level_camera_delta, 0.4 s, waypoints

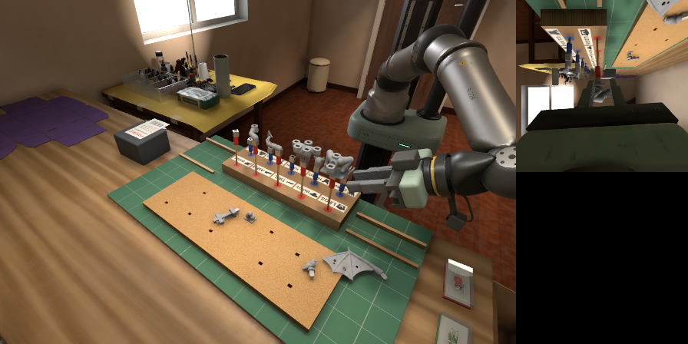R 194 334 405, -69 51 52, -57 6 -82, 27. Base. Camera 491, 0 61 79, 100 0 0

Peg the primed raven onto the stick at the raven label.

R478522477504472459501 B500500500
